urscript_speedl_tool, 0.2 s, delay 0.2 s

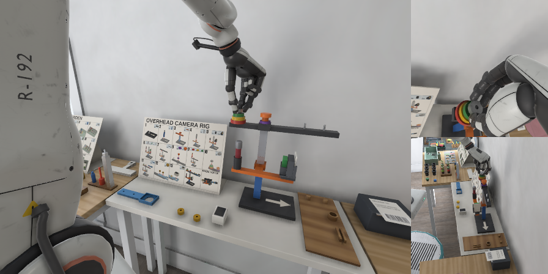R 121 103 662, 1 100 0, 77 -1 64, 20, tips 18 45 176, 35 86 178, 9 86 178, -14 61 80, -31 59 72. Camera 481, 0 31 95, 100 -1 0

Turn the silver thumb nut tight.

speedl(in_tool([0.000, 0.000, 0.000, 0.00, 0.00, 0.00]), a=5)
rq_move(214)
set_thumb([-0.010, -0.036, 0.005])
set_index([0.005, 0.020, 0.005])
set_middle([-0.001, 0.026, 0.006])
set_ring([0.000, 0.000, 0.000])
set_little([0.000, 0.000, 0.000])
